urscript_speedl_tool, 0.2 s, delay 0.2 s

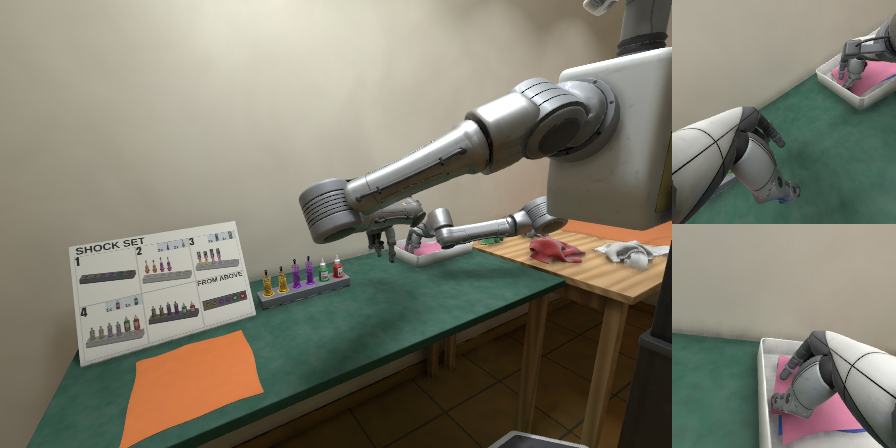R 276 449 1191, -34 93 15, 1 -16 99, 12, tips 15 31 135, 17 71 136, 7 47 81, -11 44 71. L 145 364 947, 12 99 -4, 44 -9 -89, 38, tips 12 -14 134, 16 -89 135, 7 -47 81, -11 -44 71. Base. Camera 482, -1 25 97, 100 6 0

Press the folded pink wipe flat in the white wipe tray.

speedl(in_tool([-0.005, -0.002, 0.019, -0.01, -0.01, 0.04]), a=5) # right
rq_move(225) # right
set_thumb([0.000, 0.000, 0.000]) # right
set_index([0.000, 0.000, 0.000]) # right
set_middle([0.000, 0.000, 0.000]) # right
set_ring([0.000, 0.000, 0.000]) # right
speedl(in_tool([0.000, 0.000, 0.000, 0.00, 0.00, 0.00]), a=5) # left
rq_move(161) # left
set_thumb([0.000, 0.000, 0.000]) # left
set_index([0.000, 0.000, 0.000]) # left
set_middle([0.000, 0.000, 0.000]) # left
set_ring([0.000, 0.000, 0.000]) # left
set_base([0.000, 0.000, 0.00])
